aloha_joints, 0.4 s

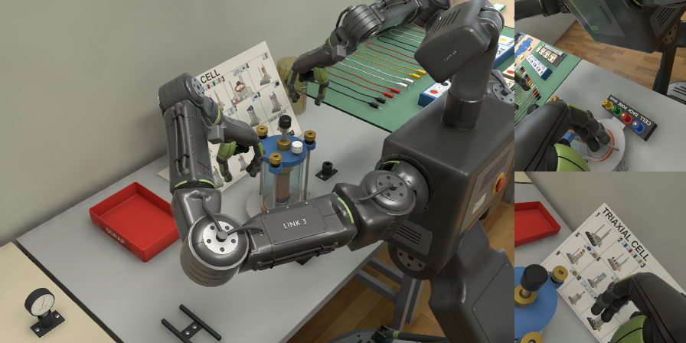R joints 116 31 -83 120 85 -84 72, 393 -21 290, 0 0 -100, 94 35 0, 39, tips 15 20 125, 24 74 126, 7 73 125, -10 40 63, -21 39 58. L joints 107 72 -82 107 138 -97 -64, 328 276 272, 0 1 -100, 35 94 1, 35, tips 15 -21 125, 24 -72 125, 7 -72 125, -10 -41 65, -21 -39 60. Torso joints 363. Base. Camera -288 909 965, 53 -59 -62, -74 -67 1
[1.870, 1.263, -1.433, 1.868, 2.404, -1.701, -1.116, 0.37, 0.015, -0.021, 0.125, 0.024, -0.072, 0.125, 0.007, -0.072, 0.125, -0.010, -0.041, 0.065, -0.021, -0.039, 0.060, 2.023, 0.534, -1.445, 2.094, 1.476, -1.465, 1.261, 0.40, 0.015, 0.020, 0.125, 0.024, 0.074, 0.126, 0.007, 0.073, 0.125, -0.010, 0.040, 0.063, -0.021, 0.039, 0.058, 0.363, 0.000, 0.000, 0.000]

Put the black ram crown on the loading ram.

[1.869, 1.265, -1.433, 1.866, 2.404, -1.704, -1.119, 0.37, 0.015, -0.021, 0.125, 0.024, -0.072, 0.125, 0.007, -0.072, 0.125, -0.010, -0.041, 0.066, -0.021, -0.039, 0.060, 1.948, 0.831, -1.433, 2.191, 1.468, -1.429, 1.055, 0.40, 0.015, 0.020, 0.125, 0.024, 0.074, 0.126, 0.007, 0.074, 0.125, -0.010, 0.040, 0.066, -0.021, 0.039, 0.059, 0.363, 0.000, 0.000, 0.000]
